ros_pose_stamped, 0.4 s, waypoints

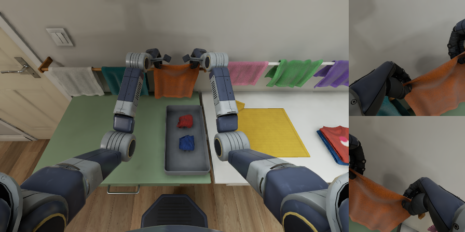R 745 -93 1101, 36 21 -91, 93 1 37, 4, tips 16 38 123, 21 57 125, 4 58 125, -12 60 121, -28 55 109. L 743 75 1102, 37 -21 -90, -93 -1 -38, 3, tips 15 -38 123, 21 -55 125, 4 -56 125, -12 -59 121, -27 -53 109. Base. Head 0 55. Camera 108 0 1559, 57 0 -82, 0 -100 0
right_pose: {position: {x: 0.7446, y: -0.0927, z: 1.1006}, orientation: {x: 0.673, y: 0.708, z: 0.208, w: 0.059}}
right_gripper: {position: 0.0042}
right_thumb: {thumb_x: 0.0157, thumb_y: 0.0383, thumb_z: 0.1231}
right_index: {index_x: 0.0207, index_y: 0.0569, index_z: 0.1248}
right_middle: {middle_x: 0.0040, middle_y: 0.0582, middle_z: 0.1249}
right_ring: {ring_x: -0.0121, ring_y: 0.0603, ring_z: 0.1213}
right_little: {little_x: -0.0275, little_y: 0.0555, little_z: 0.1094}
left_pose: {position: {x: 0.7435, y: 0.0752, z: 1.1016}, orientation: {x: -0.678, y: 0.702, z: -0.210, w: 0.061}}
left_gripper: {position: 0.0028}
left_thumb: {thumb_x: 0.0153, thumb_y: -0.0381, thumb_z: 0.1233}
left_index: {index_x: 0.0209, index_y: -0.0555, index_z: 0.1253}
left_middle: {middle_x: 0.0041, middle_y: -0.0564, middle_z: 0.1245}
left_ring: {ring_x: -0.0121, ring_y: -0.0592, ring_z: 0.1213}
left_little: {little_x: -0.0272, little_y: -0.0533, little_z: 0.1094}
base: {forward: 0.0000, left: 0.0000, turn_left: 0.000}
head: {pan: 0.000, tilt: 0.961}

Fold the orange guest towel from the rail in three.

right_pose: {position: {x: 0.7375, y: -0.0930, z: 1.1283}, orientation: {x: 0.675, y: 0.709, z: 0.195, w: 0.052}}
right_gripper: {position: 0.0000}
right_thumb: {thumb_x: 0.0178, thumb_y: 0.0578, thumb_z: 0.1151}
right_index: {index_x: 0.0207, index_y: 0.0459, index_z: 0.1208}
right_middle: {middle_x: 0.0040, middle_y: 0.0532, middle_z: 0.1229}
right_ring: {ring_x: -0.0121, ring_y: 0.0585, ring_z: 0.1204}
right_little: {little_x: -0.0276, little_y: 0.0533, little_z: 0.1084}
left_pose: {position: {x: 0.7363, y: 0.0763, z: 1.1288}, orientation: {x: -0.681, y: 0.703, z: -0.197, w: 0.054}}
left_gripper: {position: 0.0000}
left_thumb: {thumb_x: 0.0173, thumb_y: -0.0571, thumb_z: 0.1153}
left_index: {index_x: 0.0199, index_y: -0.0445, index_z: 0.1203}
left_middle: {middle_x: 0.0041, middle_y: -0.0508, middle_z: 0.1224}
left_ring: {ring_x: -0.0121, ring_y: -0.0575, ring_z: 0.1204}
left_little: {little_x: -0.0272, little_y: -0.0525, little_z: 0.1094}
base: {forward: -0.0001, left: 0.0000, turn_left: 0.000}
